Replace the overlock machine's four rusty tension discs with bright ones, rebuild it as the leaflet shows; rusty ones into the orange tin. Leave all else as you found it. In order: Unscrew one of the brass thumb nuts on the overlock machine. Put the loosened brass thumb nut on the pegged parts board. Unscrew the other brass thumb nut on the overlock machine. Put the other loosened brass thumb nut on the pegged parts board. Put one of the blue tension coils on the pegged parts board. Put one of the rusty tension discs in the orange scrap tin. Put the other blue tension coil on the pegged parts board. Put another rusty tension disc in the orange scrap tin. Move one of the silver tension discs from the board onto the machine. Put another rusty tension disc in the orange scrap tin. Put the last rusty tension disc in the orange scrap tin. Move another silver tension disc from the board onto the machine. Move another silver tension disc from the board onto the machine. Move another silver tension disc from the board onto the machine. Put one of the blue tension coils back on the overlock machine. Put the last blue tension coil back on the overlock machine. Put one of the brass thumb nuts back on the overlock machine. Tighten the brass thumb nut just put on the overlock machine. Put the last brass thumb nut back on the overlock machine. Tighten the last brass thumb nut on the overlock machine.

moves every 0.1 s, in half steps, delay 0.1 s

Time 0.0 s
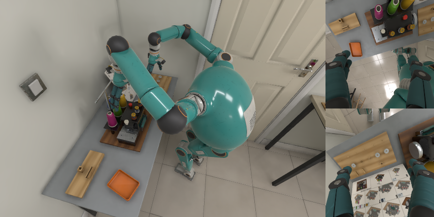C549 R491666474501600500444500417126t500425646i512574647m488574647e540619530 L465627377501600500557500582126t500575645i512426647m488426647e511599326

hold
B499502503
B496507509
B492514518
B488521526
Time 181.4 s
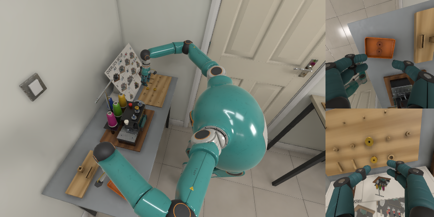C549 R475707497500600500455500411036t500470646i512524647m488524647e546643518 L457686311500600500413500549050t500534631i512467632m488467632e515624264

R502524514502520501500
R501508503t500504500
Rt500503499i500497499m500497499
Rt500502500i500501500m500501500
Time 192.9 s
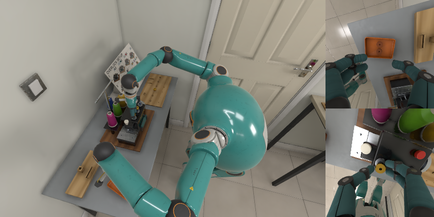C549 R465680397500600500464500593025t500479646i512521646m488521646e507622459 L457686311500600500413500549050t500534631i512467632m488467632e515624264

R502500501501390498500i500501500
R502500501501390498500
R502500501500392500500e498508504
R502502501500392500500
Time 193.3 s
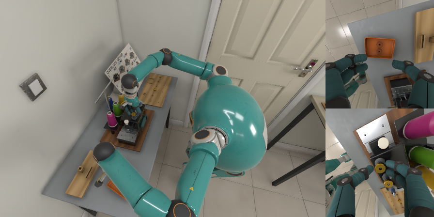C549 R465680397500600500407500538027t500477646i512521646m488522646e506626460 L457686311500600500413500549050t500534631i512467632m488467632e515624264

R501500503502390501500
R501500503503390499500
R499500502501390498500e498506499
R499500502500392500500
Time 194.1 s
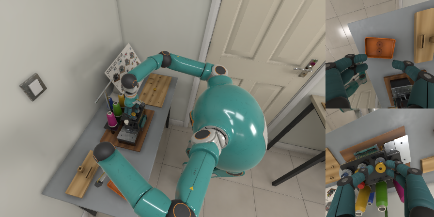C549 R465680398501600500460500408027t500477646i512522646m488522646e505630460 L457686311500600500413500549050t500534631i512467632m488467632e515624264

R498500499502392501500
R497502501502390501500e500504500
R497500501500392500500
R498500499500392500500
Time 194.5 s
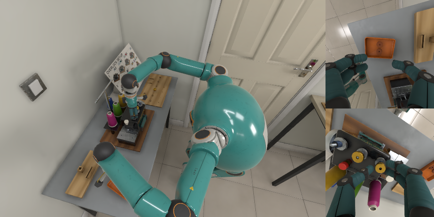C549 R464680398500600500549500413027t500477646i512522646m488522646e505632460 L457686311500600500413500549050t500534631i512467632m488467632e515624264

R499500497501392498500
R499500497503390499500e500500496
R499500497502390501500
R499500497500390500500
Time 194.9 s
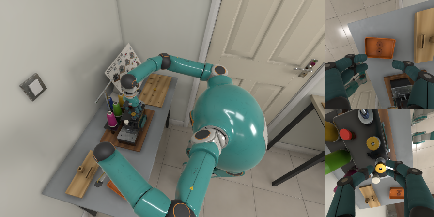C549 R464680397500600500597500476027t500477646i512522646m488522646e505633459 L457686311500600500413500549050t500534631i512467632m488467632e515624264

R501500498500392500500
R501500498500392500500e501502503
R501500498500390500500
R501500498502398501500
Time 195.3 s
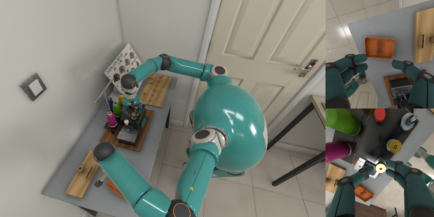C549 R464680397500600499584500555027t500477646i512522646m488522646e505634459 L457686311500600500413500549050t500534631i512467632m488467632e515624264

R501500498502436501500
R500500500
hold
hold
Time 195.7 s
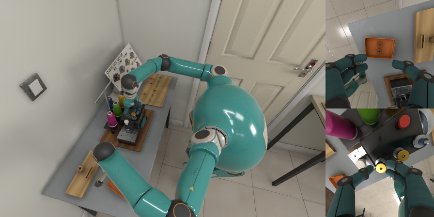C549 R464680397500600500565500576027t500477646i512522646m488522646e504635459 L457686311500600500413500549050t500534631i512467632m488467632e515624264

R500502500t500504500i500496500m500496500
R500504500500502500500t500505500
R499506502500508500500t500505500i500496500m500496500
R499504502500518500500t500505500i500496500m500496500
R499502502498552499500t500503500i500496500m500501500e501494503
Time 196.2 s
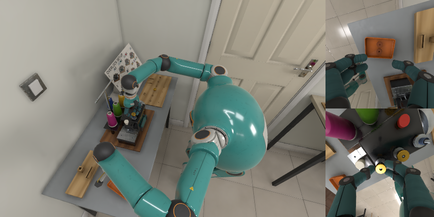C549 R464681397500600500568500573019t500482646i512518646m488518646e504635459 L457686311500600500413500549050t500534631i512467632m488467632e515624264

R499502502498590499500t500501500i500500501m500499500
R498502504500606500500t500507497i500496498m500495498
R501502503500610500500t500513494i500491496m500489496
R501502503500610500500t500517492i500488495m500486495e503490504
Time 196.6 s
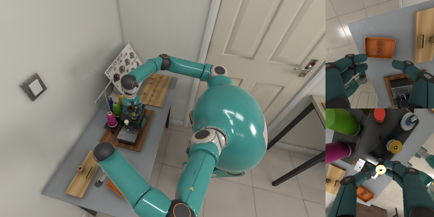C549 R464681398500600500599500516017t500483646i512516646m488518646e505635460 L457686311500600500413500549050t500534631i512467632m488467632e515624264

R501500503500610500500t500516493
R502500501500610500500m500488496
R502500501497610501500
R502500501499610502500e504492506
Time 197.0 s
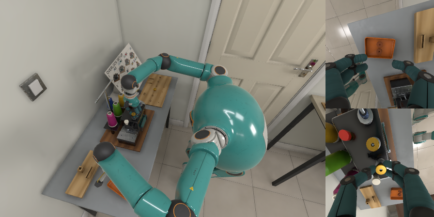C549 R464682398500600500579500438015t500484645i512515646m488517646e505633460 L457686311500600500413500549050t500534631i512467632m488467632e515624264

R502500501500610500500
R502500501500610500500
R500500500498610499500e503492504
R500500500497610501500
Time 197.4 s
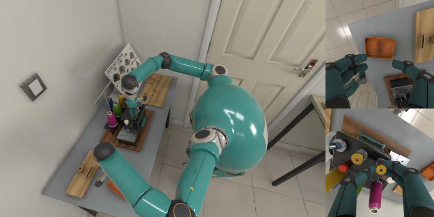C549 R465682398500600500508500400015t500484645i512516646m488517646e505632460 L457686311500600500413500549050t500534631i512467632m488467632e515624264

R500500500499610502500
R500500500500610500500e501490498
R500500500500610500500
R500500500500610500500
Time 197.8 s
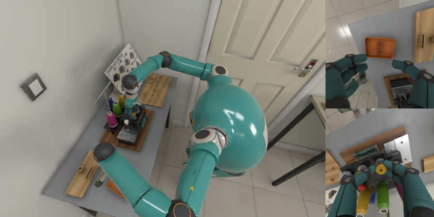C549 R465682398500600500431500427015t500484645i512516646m488517646e505630461 L457686311500600500413500549050t500534631i512467632m488467632e515624264

R498500499499610502500e501492498
R498500499499610502500
R498500499500610500500e503486499
R497500501500610500500
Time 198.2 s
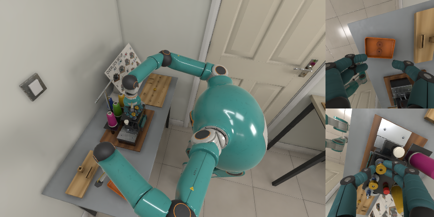C549 R465682397500600500400500501015t500484645i512516646m488517646e506628460 L457686311500600500413500549050t500534631i512467632m488467632e515624264

R497500501499610502500
R497500501499610502500e504486500
R497500501500610500500
R496500503500610500500
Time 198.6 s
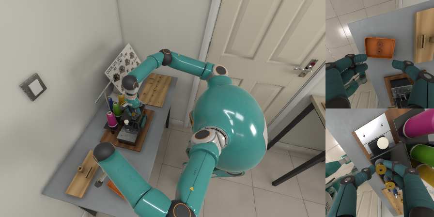C549 R465682397500600500433500574015t500484645i512516646m488517646e506625459 L457686311500600500413500549050t500534631i512467632m488467632e515624264

R496500503500610500500e504488500
R498500504499610502500
R498500504499602502500
R498500504500564500500e504488500
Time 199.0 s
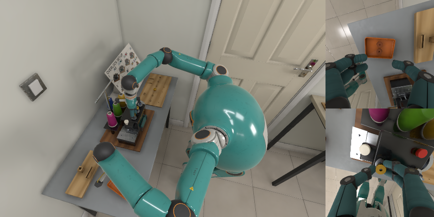C549 R465682397500600500499500600015t500484645i512515646m488517646e507623459 L457686311500600500413500549050t500534631i512467632m488467632e515624264

R498500504500524500500
hold
R501500503
Rt500512495i500493497m500491497
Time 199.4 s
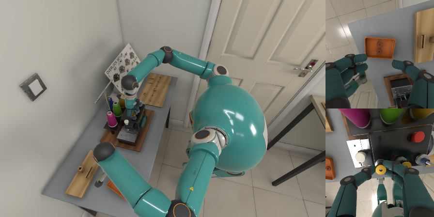C549 R464682397500600500528500596015t500484645i512515646m488517646e507622459 L457686311500600500413500549050t500534631i512467632m488467632e515624264

R501500503501498498500t500504498i500498499m500497499
R501500503501496498500t500499500i500501500m500501500
R501500503500486500500t500499500i500502500m500502500
R502500501500470500500t500498500i500503500m500503500
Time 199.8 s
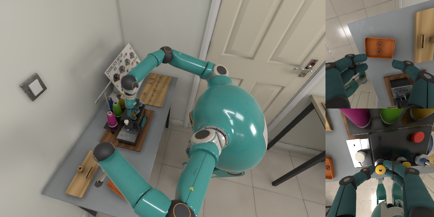C549 R465682397500600500524500597019t500481645i512516646m488518646e507622459 L457686311500600500413500549050t500534631i512467632m488467632e515624264

R502500501500438500500t500498500i500504500m500504500
R502500501500408500500i500503500m500502500
R502500501502394501500e497508501
R500500500502392501500
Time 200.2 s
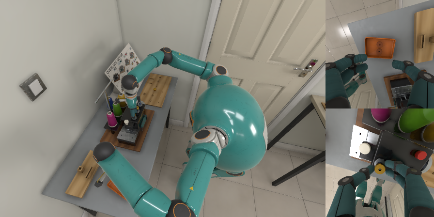C549 R465682397500600500464500593024t500479646i512520646m488521646e507624460 L457686311500600500413500549050t500534631i512467632m488467632e515624264

R502500501501392498500
R502502501501390498500t500499500
R502500501500390500500i500501500e496508503
R502500501500392500500t500498500m500501501
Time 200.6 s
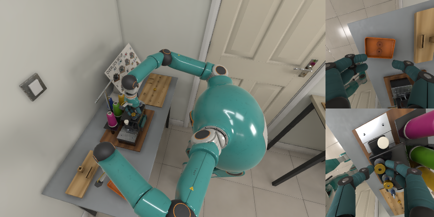C549 R465682397500600500407500536025t500479646i512520646m488521646e506627460 L457686311500600500413500549050t500534631i512467632m488467632e515624264

R501500503502392501500i500501501
R499502502502392501500i500501501m500501500
R500500500501390498500e497506496
R499500502501392498500
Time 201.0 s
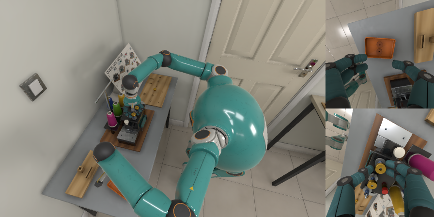C549 R465682398500600500410500457027t500477646i512522647m488522647e506630461 L457686311500600500413500549050t500534631i512467632m488467632e515624264

R499500502500392500500
R499500502500392500500e499506502
R498500499502392501500
R498500499502390501500
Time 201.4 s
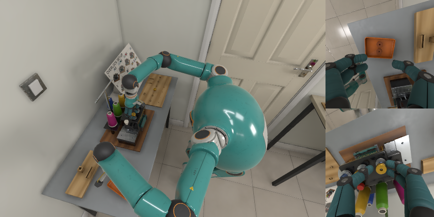C549 R465682398500600500470500405027t500477646i512522647m488522646e505631461 L457686311500600500413500549050t500534631i512467632m488467632e515624264

R498502499501390498500
R497500501501392498500e499502497
R497500501500392500500
R498498499502390501500
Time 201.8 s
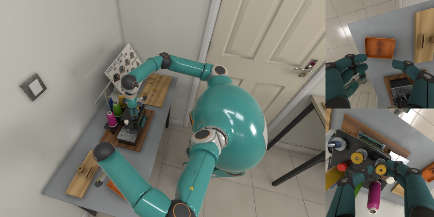C549 R464682398500600500549499413027t500477646i512522647m488522646e505633460 L457686311500600500413500549050t500534631i512467632m488467632e515624264

R499500497502390501500
R498500499500392500500e497504496
R498500499501392498500
R499500497502392501500
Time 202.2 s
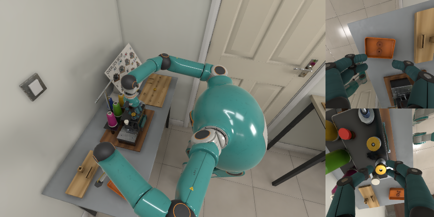C549 R464682398500600500597500477027t500477646i512522647m488522646e505634460 L457686311500600500413500549050t500534631i512467632m488467632e515624264

R502500496500392500500e499502497
R501502498501390498500
R501500498500390500500
R501502498500400500500
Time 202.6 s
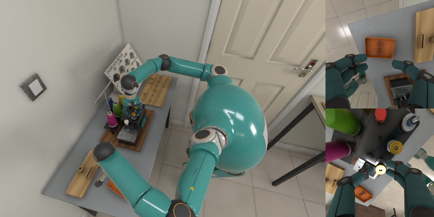C549 R464682397500600500583500556027t500477646i512522647m488522646e504636459 L457686311500600500413500549050t500534631i512467632m488467632e515624264

R500498500502438501500
R500500500500478500500
R500500500500496500500
hold
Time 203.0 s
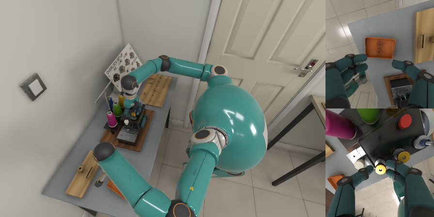C549 R464682397500600500564500577027t500477646i512522647m488522646e504636459 L457686311500600500413500549050t500534631i512467632m488467632e515624264

Rt500504500i500495500m500496500
Rt500505500m500495500
R500500500500502500500t500505500i500494500
R500498500500508500500t500505500i500494500m500495500e503492504
R500498500500518500500t500501500i500494500m500498500
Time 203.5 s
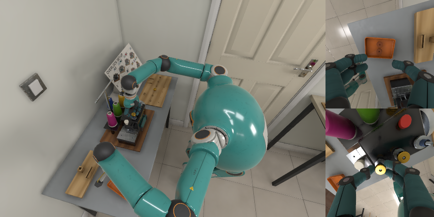C549 R464682397500600500565500576019t500481646i512517647m488518647e504635459 L457686311500600500413500549050t500534631i512467632m488467632e515624264

R500500500500554500500t500504498i500497498m500497499
R500500500500590500500t500510496i500493497m500493497
R500500500499606502500t500513495i500493497m500491497e501494503
R500500500499610502500t500511496i500493497
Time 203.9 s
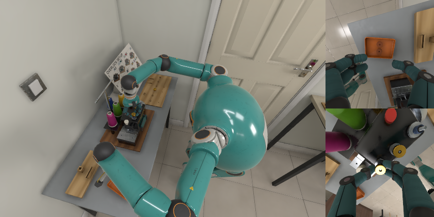C549 R464682398500600500593500537016t500483645i512514647m488517646e504635459 L457686311500600500413500549050t500534631i512467632m488467632e515624264

R500498500497610501500t500512495i500491496m500491496
R500498500498610499500t500513494i500490496m500489496e503494504
R500500500500610500500t500515494i500489496m500488496
R500498500500610500500m500488496
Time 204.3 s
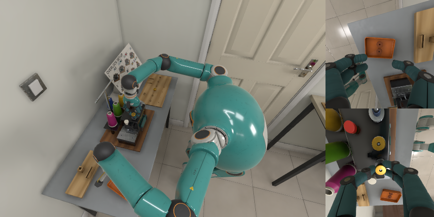C549 R464682398500600500590500456014t500484645i512514646m488517646e505634460 L457686311500600500413500549050t500534631i512467632m488467632e515624264

R500498500499610502500e503488504
R500498500499610502500
R500498500499610502500
R500498500497610501500
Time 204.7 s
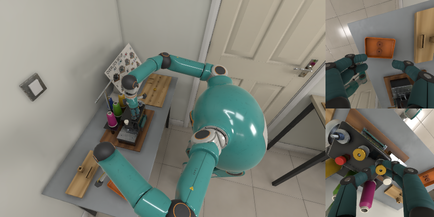C549 R465682398500600500529500404014t500484645i512514646m488517646e505632460 L457686311500600500413500549050t500534631i512467632m488467632e515624264

R499498502497612501500e500490500
R497498501500612500500
R497500501500610500500
R499500502499610502500e502486501
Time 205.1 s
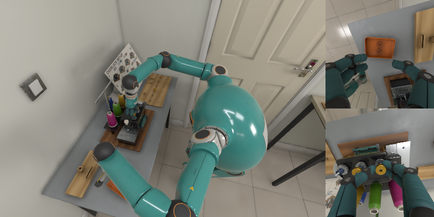C549 R465682398500600500449500414014t500484645i512514646m488517646e505631460 L457686311500600500413500549050t500534631i512467632m488467632e515624264

R499498502499612502500
R497498501500612500500
R497500501500610500500
R499500502500610500500e504488502
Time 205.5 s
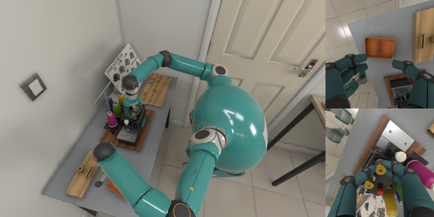C549 R465682397500600500402500480014t500484645i512514646m488517646e505629460 L457686311500600500413500549050t500534631i512467632m488467632e515624264

R499498502500610500500
R498498504500610500500
R498500504499610502500e502488501
R498500504499612502500
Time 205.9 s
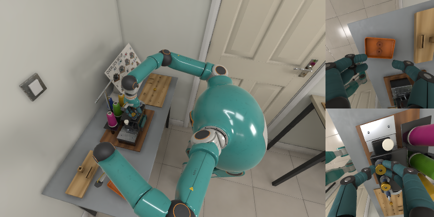C549 R465682397500600500419501559014t500484645i512514646m488517646e506627460 L457686311500600500413500549050t500534631i512467632m488467632e515624264

R499498502500612500500e504484495
R499500502500610500500
R499498502500610500500
R498498504500602500500e503484495
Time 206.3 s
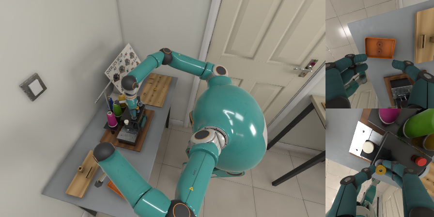C549 R465682397500600500489500599014t500484645i512514646m488517646e507624459 L457686311500600500413500549050t500534631i512467632m488467632e515625264

R501500503500564500500
R501498503500524500500
hold
R502498501
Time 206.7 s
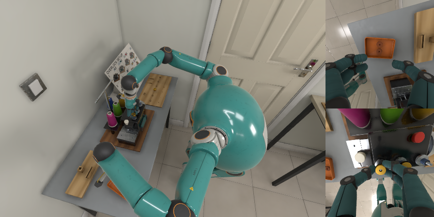C549 R464682397500600500529500596014t500484645i512514646m488517646e507623458 L457686311500600500413500549050t500534631i512467632m488467632e515624264

R502498501500498500500t500511495i500493497m500491496
Rt500504499i500497499m500497499
R502498501500496500500t500499500i500501500m500501500
R502500501500486500500t500498500i500502500m500502500
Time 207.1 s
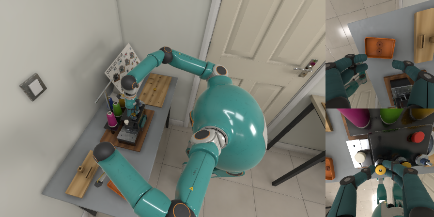C549 R464682397500600500527500596017t500482646i512515647m488517646e507623459 L457686311500600500413500549050t500534631i512467632m488467632e515624264

R502500501500472500500t500497500i500503500m500503500
R502500501500440500500t500497500i500504500m500504500
R502500501500408500500t500496500i500506500m500504500
R503500499502392501500t500498500m500502500e497508501
